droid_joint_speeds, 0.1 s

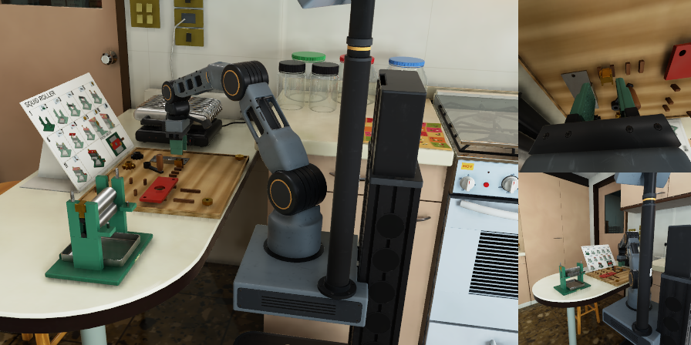R joints 39 35 77 0 68 -41, 477 -333 840, 0 0 -100, -4 100 0, 36. Torso joints 320. Base. Camera -53 1248 1436, 15 -91 -38, -98 -18 2

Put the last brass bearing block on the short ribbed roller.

[-0.02, 0.03, 0.15, 0.00, -0.19, 0.11, 0.62, 0.000, 0.000, 0.000, 0.00]
